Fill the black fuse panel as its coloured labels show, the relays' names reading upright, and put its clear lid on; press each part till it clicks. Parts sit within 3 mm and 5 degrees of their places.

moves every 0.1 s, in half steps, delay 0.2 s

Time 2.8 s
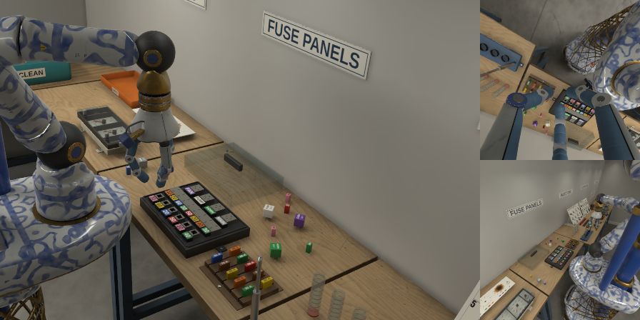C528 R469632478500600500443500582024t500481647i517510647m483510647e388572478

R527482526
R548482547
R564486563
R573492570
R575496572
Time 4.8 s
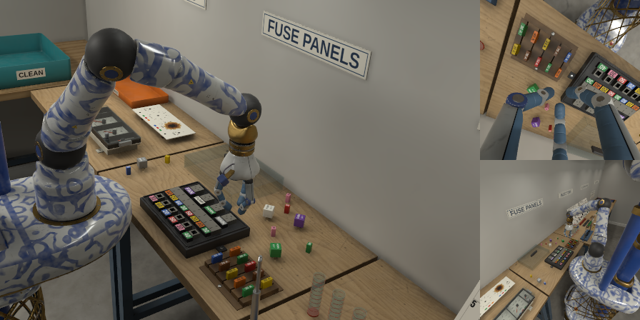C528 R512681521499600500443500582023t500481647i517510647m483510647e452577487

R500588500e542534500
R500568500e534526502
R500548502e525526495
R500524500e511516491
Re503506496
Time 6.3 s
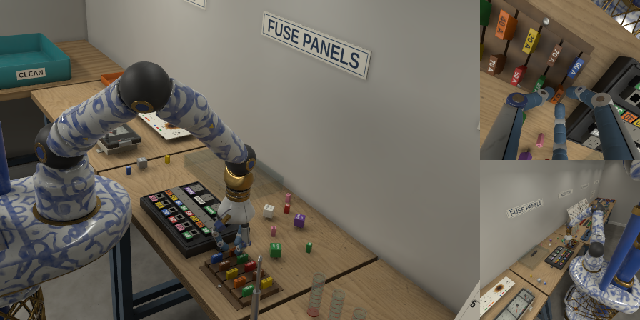C528 R512707521500600499444500583023t500481647i517510647m483510647e465589484

hold
hold
Rt500504500i497498500m503498500
Rt500506500i495497500m505497500
Rt500506500
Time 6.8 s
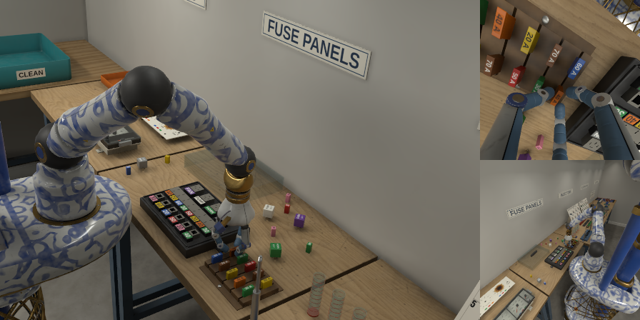C528 R512707521500600499444500583023t500481647i517510647m483510647e465590484

Ri495497500m505497500
Rt500500499i494497499m506497499
Ri496498499m506496499
Ri499499499m506496499
Rt500511495i490493494m510494494
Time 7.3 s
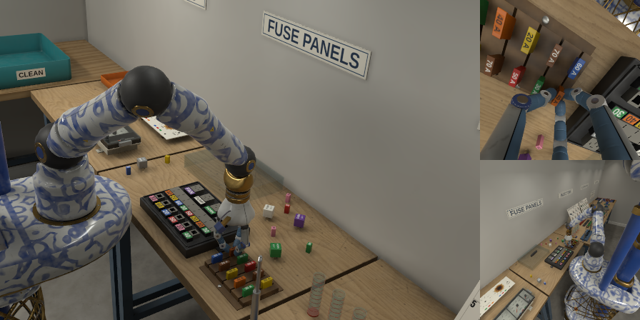C528 R512707521500600499444500583011t500484647i510507647m490506647e465590484

Rt500527485i472482477m527484477
Rt500538471i461476456m537477456
R500496500t500540467i461475451m538475451
R500480502i461475450m538475450
R495460505t500538469
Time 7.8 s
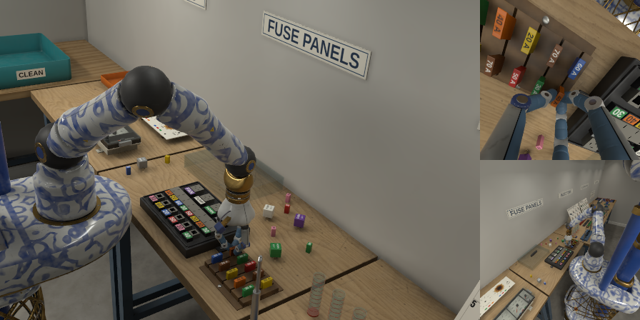C528 R512707521500600499444500583002t500488645i505506644m496506645e465590484

R480446526
R467442548
R455454567
R447470580e484464544
R442484585e491470549
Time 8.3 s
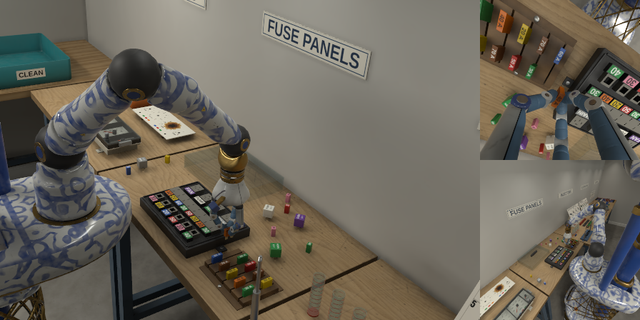C528 R505694530500600499444501583002t500488645i505506644m496506645e458581488

R440490587e498476548
R440494587e502482549
R440498587e505486551
R440500587e507490553
R442500587e509492556
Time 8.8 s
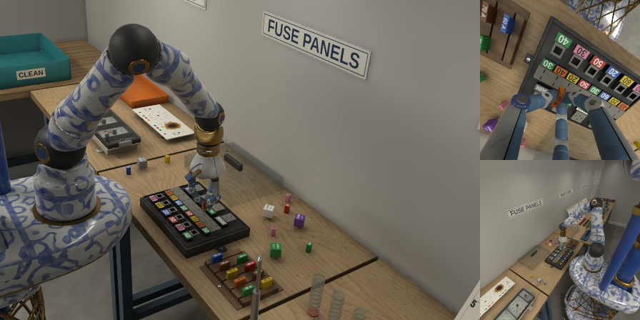C528 R491692551500600499444501583002t500488645i505506644m496506645e457575500

R440502587e510496558
R440506585e512500558
R443508581e514504560
R450512572502498500500e515506556
R465518550e514510544
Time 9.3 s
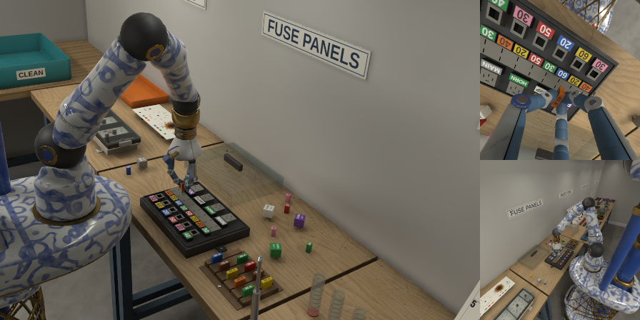C528 R473693576500600499444501583002t500488645i505506644m496506645e460573520

R480520530e514512530
R492512511502500502500e508508513
Re504502503
hold
R500500500
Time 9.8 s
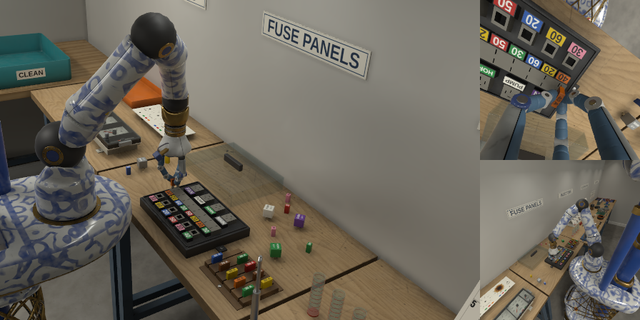C528 R468696583500600499443500582002t500488645i505506644m496506645e462575527

hold
R504504499502502500500
R506506497502504498500e510508489
R504508497e513512490
R502508498e513512494
R500510500
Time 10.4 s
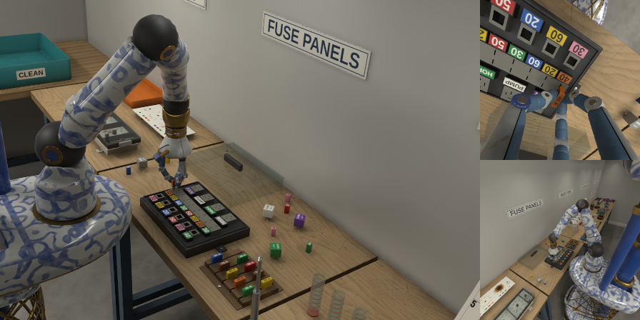C528 R469697583500600501445500583002t500488645i505506644m496506645e463576526

R500512500
R500510500
Ri462475451
hold
hold
